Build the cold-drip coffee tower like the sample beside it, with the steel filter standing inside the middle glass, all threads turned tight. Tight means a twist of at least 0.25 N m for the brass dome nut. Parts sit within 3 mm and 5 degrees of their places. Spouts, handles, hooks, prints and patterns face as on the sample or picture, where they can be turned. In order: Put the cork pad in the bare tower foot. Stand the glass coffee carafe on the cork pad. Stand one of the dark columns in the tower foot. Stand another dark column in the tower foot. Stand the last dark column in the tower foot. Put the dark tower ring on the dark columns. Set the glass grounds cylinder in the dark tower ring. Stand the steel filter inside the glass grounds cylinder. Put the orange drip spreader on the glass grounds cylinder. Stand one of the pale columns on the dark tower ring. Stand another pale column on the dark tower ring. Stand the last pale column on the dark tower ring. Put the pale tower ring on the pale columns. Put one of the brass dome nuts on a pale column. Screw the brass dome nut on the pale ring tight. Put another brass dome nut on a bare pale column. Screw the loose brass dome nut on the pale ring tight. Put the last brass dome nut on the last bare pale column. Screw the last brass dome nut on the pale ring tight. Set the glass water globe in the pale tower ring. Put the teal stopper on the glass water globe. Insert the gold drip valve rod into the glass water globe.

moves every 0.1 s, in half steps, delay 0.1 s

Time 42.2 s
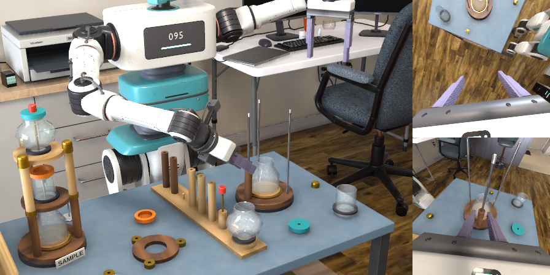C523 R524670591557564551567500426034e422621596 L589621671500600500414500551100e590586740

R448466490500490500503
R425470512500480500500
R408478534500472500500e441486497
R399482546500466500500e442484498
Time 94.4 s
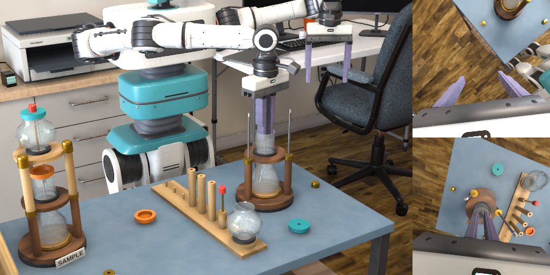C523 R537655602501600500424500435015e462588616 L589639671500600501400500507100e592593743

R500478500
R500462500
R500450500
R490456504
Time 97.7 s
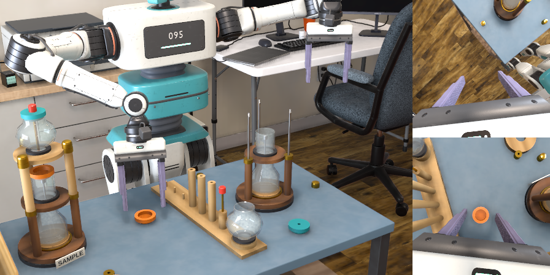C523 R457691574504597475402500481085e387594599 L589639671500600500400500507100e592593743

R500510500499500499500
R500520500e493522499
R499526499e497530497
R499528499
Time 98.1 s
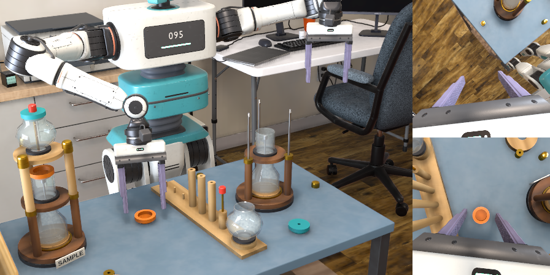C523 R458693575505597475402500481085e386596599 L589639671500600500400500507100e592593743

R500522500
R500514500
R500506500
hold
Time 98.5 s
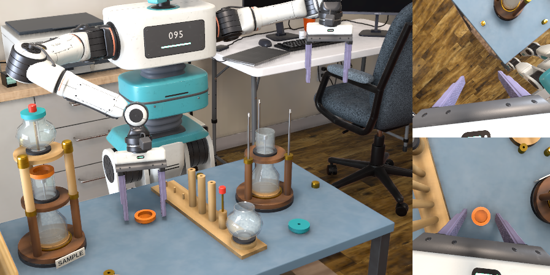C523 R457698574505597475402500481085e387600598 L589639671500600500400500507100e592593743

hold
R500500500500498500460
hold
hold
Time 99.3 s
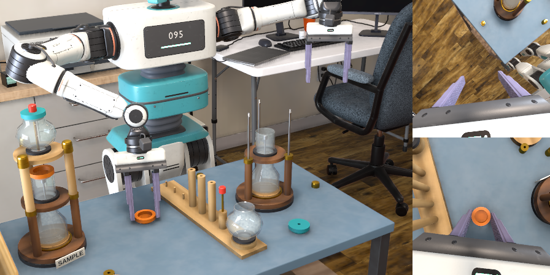C523 R457698574505597475402500481054e387600598 L589639671500600500400500507100e592593743

hold
R500494500
R501482501
R506462509
R514442526
R525430543
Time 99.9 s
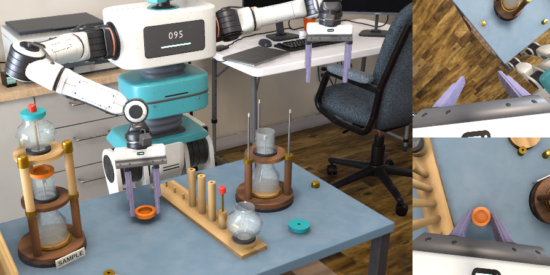C523 R458694575505597475402500480054e386598598 L589639671500600501400500507100e592593743

R536430554
R548432560e542462495
R553436560e554456495
R559440557
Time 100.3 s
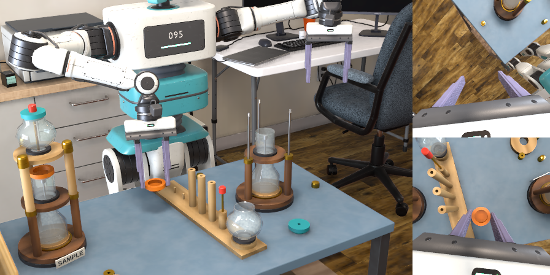C523 R466678586505596474402500481054e390591598 L589639671500600501400500507100e592593743

R565442554500500500500
R570444552
R575446545
R579448538e582466512
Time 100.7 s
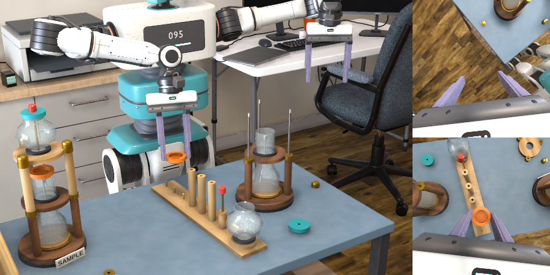C523 R480665598505596474402500481054e406583598 L589639671500600501400500507100e592593743

R583448530
R587450526
R590452518
R590454509
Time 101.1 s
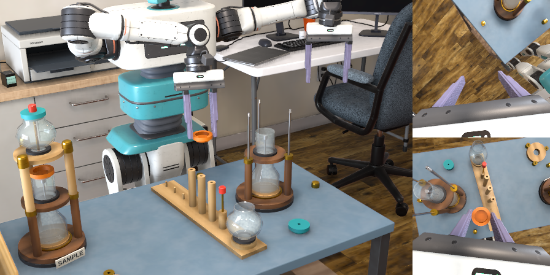C523 R498654606505597474402499481054e424576601 L589639671500600501400500507100e592593743

R593458501
R595462494
R595466485
R591470478
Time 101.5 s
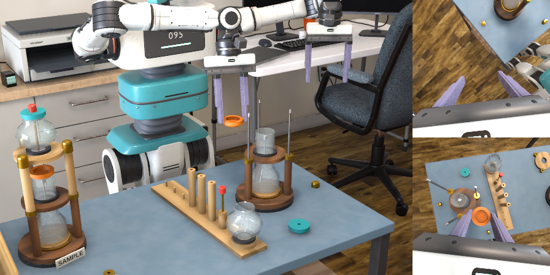C523 R518644607504597475402499481054e442575608 L589639671500600501400500507100e592593743

R579480472
R560496475
R531518483
R513530490
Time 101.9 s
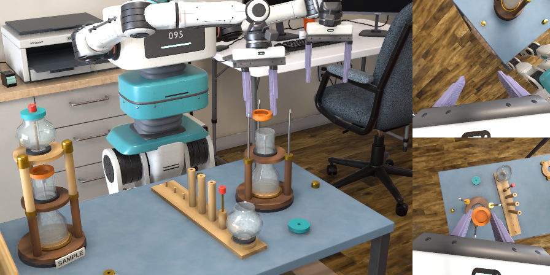C523 R536640602504597475402499481054e458578616 L590639671500600501400500507100e592593743

R503532494
R500524497
R500512500
hold
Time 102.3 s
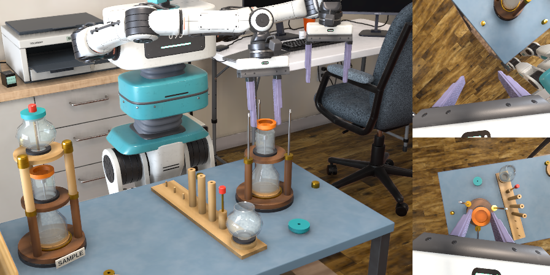C523 R537646601505596474402500481054e459581616 L589639671500600500400500507100e592593743

hold
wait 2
R500504500501500499500
R500506500504500499500
R499510501
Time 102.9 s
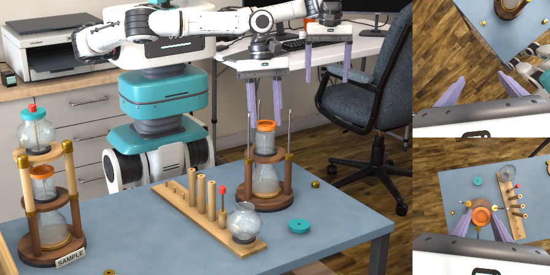C523 R537647601506597475402500481054e458581615 L589639671500600500400500507100e592593743

R499512499
R499512499
R500510500
R500506500
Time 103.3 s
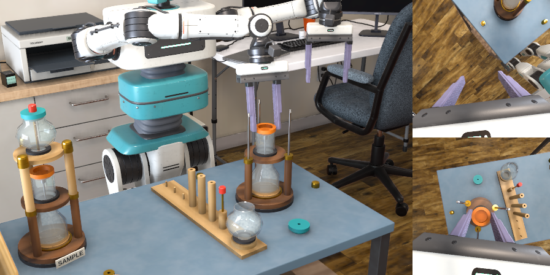C523 R537649601506597476402501481054e458582615 L589639671500600500400500507100e592593743

hold
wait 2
R500500500500500500511
hold
hold
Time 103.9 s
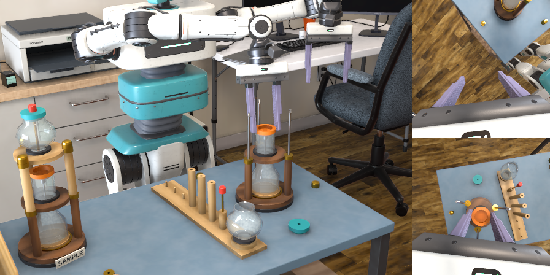C523 R537650601506597476402501481054e458582614 L589639671500600500400500507100e592593743

hold
R500498500
R500486500
R500472500
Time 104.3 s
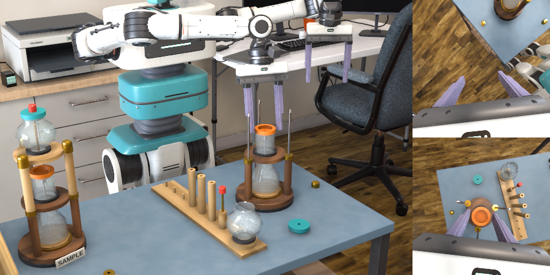C523 R537649601506597476402501481065e458582614 L589639671500600501400500507100e592593743

R496466501
R486466506
R460478511497500500500
R433492512494502500485
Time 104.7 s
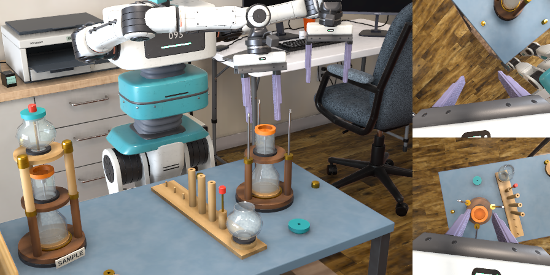C523 R535642602506597475402501481065e457579615 L590639671500600500400500507100e592593743

R412506505493502499500
R404516493493500499500e411478464
R407524476492500500500
R414530458492502500500
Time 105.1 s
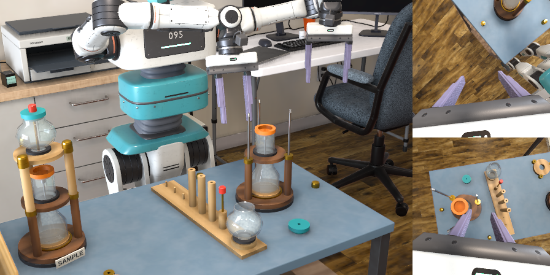C523 R516644602507595469402501481050e440573607 L589639671500600500400500507100e592593743

R430538437492502500500
R447542423492500500500
R465544413492500500500
R481546409493500501500
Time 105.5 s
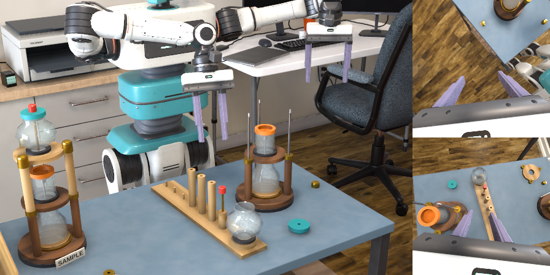C523 R502652587508592463402501481050e424576601 L589639671500600500400500507100e592593743

R495548415493500501500
R504550426494500500500
R506544455496500499500
R504532482
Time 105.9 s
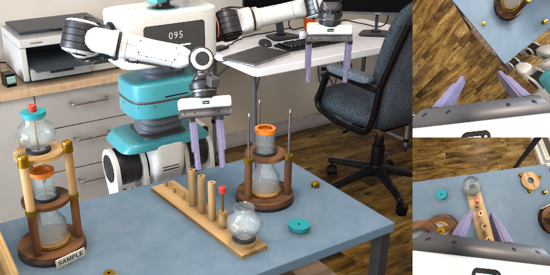C523 R501663570508591459402500482050e422584598 L589639671500600500400500507100e592593743

R501516496
hold
hold
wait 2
R500510500
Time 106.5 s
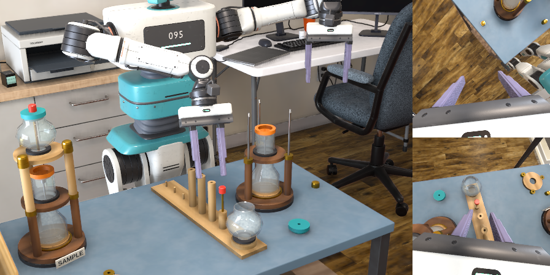C523 R501666569508591458402500481050e423586597 L589639671500600500400500507100e592593743

R500522500
R501536501e510510499
R501540501
R500532500
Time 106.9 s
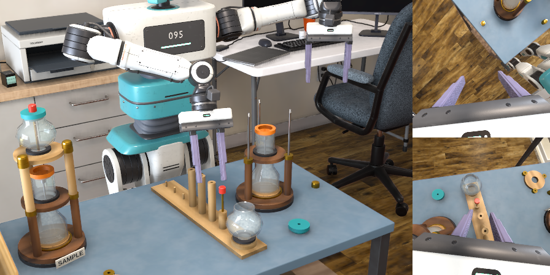C523 R501671569508591458402500481050e424588597 L589639671500600500400500507100e592593743

R499522499
R500512500
hold
hold
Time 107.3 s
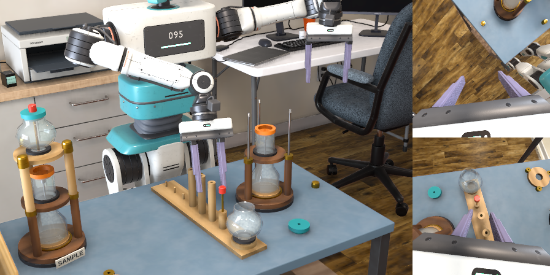C523 R501676569508591458402500481050e425590597 L589639671500600501400500507100e592593743

R500500500500500500460
hold
hold
hold
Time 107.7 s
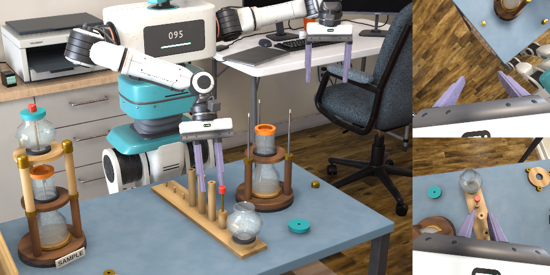C523 R501676569508591458402500481025e425590597 L589639671500600500400500507100e592593743

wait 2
R500498500
R500488500
R500474500
R500460500
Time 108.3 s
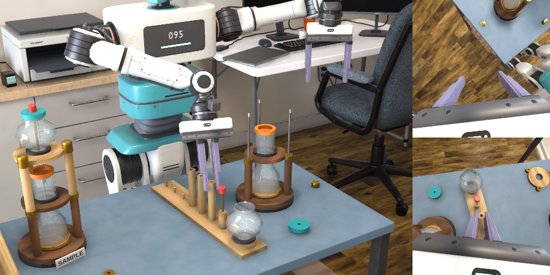C523 R501675569508591458402500481018e424590597 L589639671500600501400500507100e592593743

R500448500
R500428500
R499412501
R500402500
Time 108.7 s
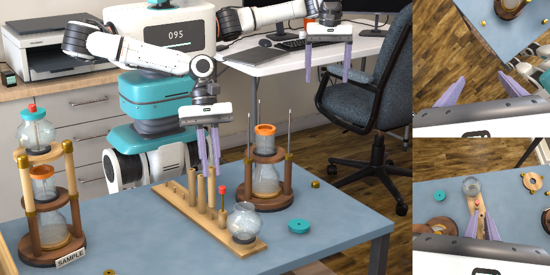C523 R501663569508591458402500481018e422585598 L589639671500600501400500507100e592593743

R503400503e498452518
R513402510
R524406521
R534412531
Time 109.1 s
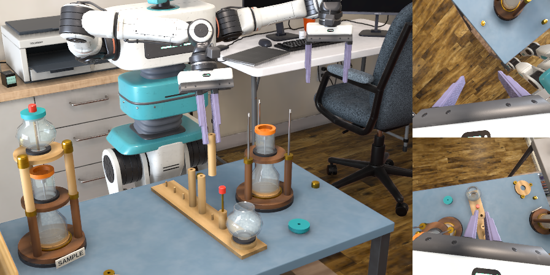C523 R502641570508591459402501481018e422575601 L589639671500600501400500507100e592593743

R542418537
R548422540
R549426544
R553432549
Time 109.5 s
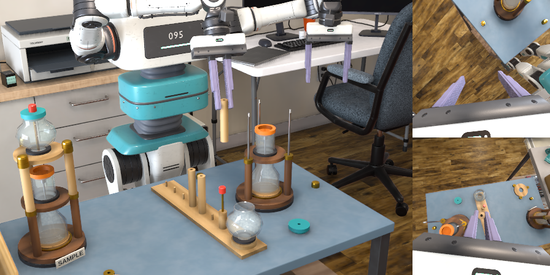C523 R511623578508591459402500481018e431567607 L589639671500600501400500507100e592593743

R555440550
R548456543
R538476533
R524496519
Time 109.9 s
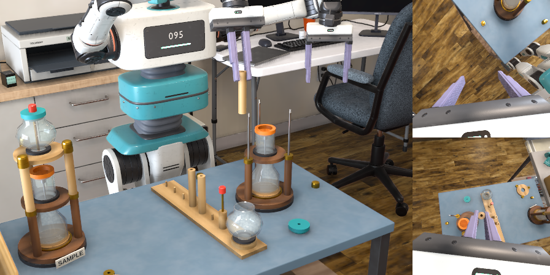C523 R522610588508591459402500482018e443562616 L590639671500600501400500507100e592593743

R510512507
R500512500500500500500
hold
hold
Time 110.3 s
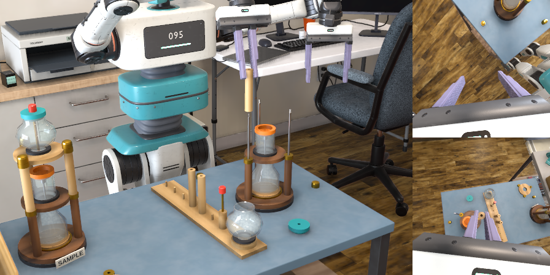C523 R525610591508591458402500481018e446562618 L589639671500600501400500507100e592593743

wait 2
R500502500
R501504501
R501504501
R500506500
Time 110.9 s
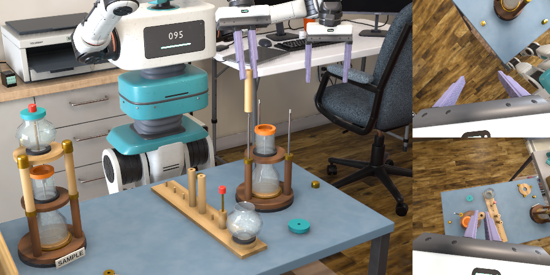C523 R525611591508591458402500482018e446562618 L589639671500600500400500507100e592593743

R500508500
R501510499
R500510500
R500508500
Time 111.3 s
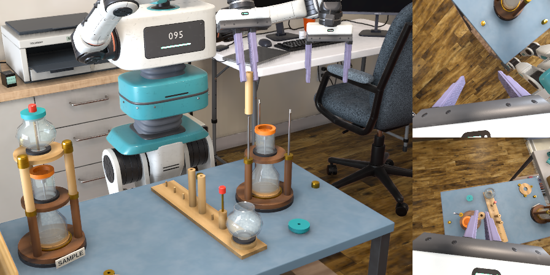C523 R525612591508591458402500481018e446563617 L589639671500600500400500507100e592593743

hold
hold
hold
R500512500
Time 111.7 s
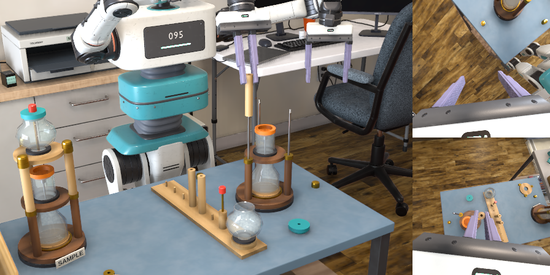C523 R525614591508591458402500481018e446563617 L589639671500600500400500507100e592593743

R500528500
R500548500
R499562501
R499568501
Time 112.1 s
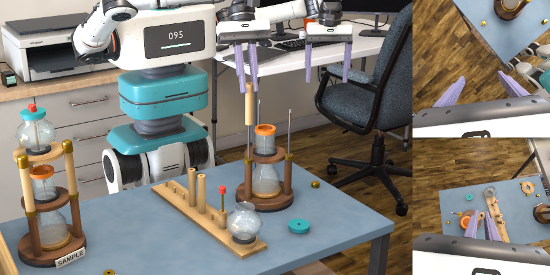C523 R525621591508591458402500482018e445565615 L589639671500600500400500507100e592593743

R500568500
R500568500e502520487
R500564500e502518490
R500550500
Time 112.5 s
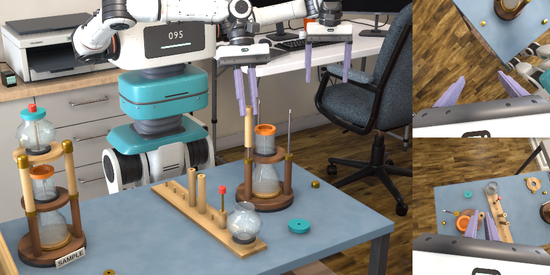C523 R525637591508591458402500482018e445571612 L589639671500600500400500507100e592593743

R500536500
R500522500
R500512500
hold
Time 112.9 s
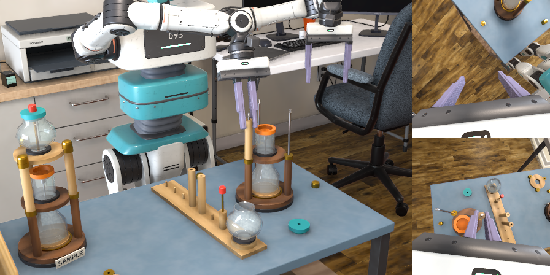C523 R525644591508591458402500481018e446574610 L589639671500600501400500507100e592593743

hold
R500502500500500500516
hold
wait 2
R501496501
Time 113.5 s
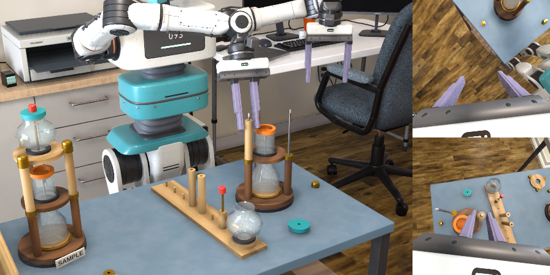C523 R525644591508591458402500481034e446574610 L589639671500600500400500507100e592593743

R499484507
R497468514
R493450521
R487438524500498500516
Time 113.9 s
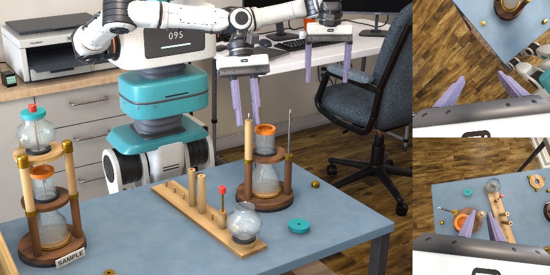C523 R525641592508591458402500481034e446572611 L589639671500600501400500507100e592593743

R467446507500492500500
R446466485500486500500
R427496463500482500500
R420522450501480501500
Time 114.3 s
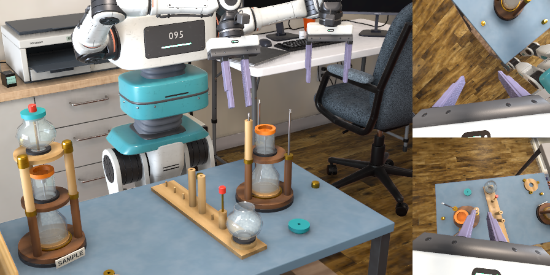C523 R518630594511590459403500476042e437567610 L590639672500600500400500507100e592593743

R424548448501482501500
R434568456500484500500
R447584463500486500500e437540475
R461594471501490501500e456540481
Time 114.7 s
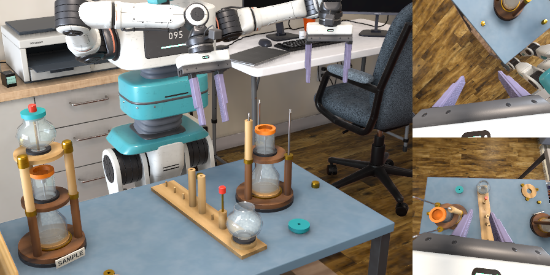C523 R502639583517590461407501462050e416573601 L589639671500600500400500507100e592593743

R473598481500494503500
R485592490499496501500
R493570496
R497544497
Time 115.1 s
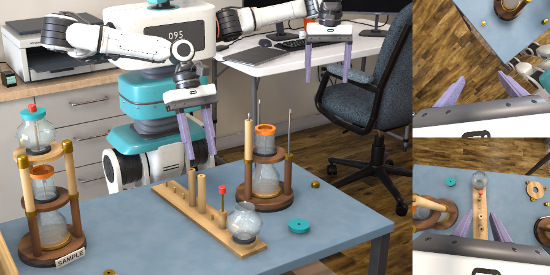C523 R495660579518591462410500457050e410582598 L589639671500600500400500507100e592593743

R499520499
hold
R501500501
hold
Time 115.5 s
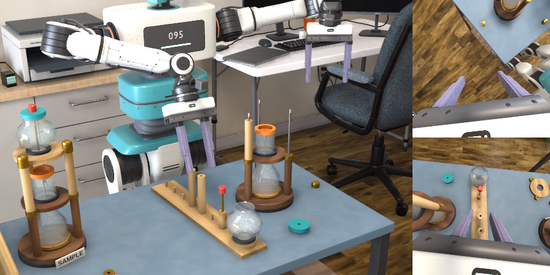C523 R495666578518590462410500457050e410585597 L589639671500600500400500507100e592593743

hold
hold
R500510500500498500500
R501524499
R500536500
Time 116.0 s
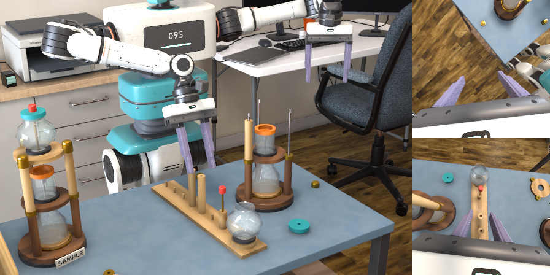C523 R495668578519590462410500456050e410586597 L589639671500600500400500507100e592593743

R500540500501500499500
R500534500
R500522500e507506499
R500510500
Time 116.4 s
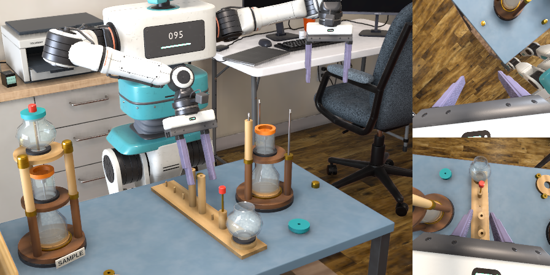C523 R495675578519591462410501456050e411590596 L589639671500600500400500507100e592593743

hold
hold
R500500500500500500460
hold
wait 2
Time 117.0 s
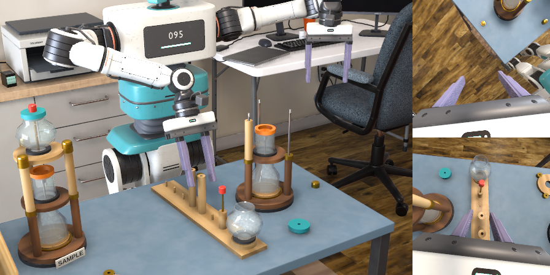C523 R495676578519591462410501456050e412590596 L589639671500600500400500507100e592593743

hold
hold
hold
hold
R500498500
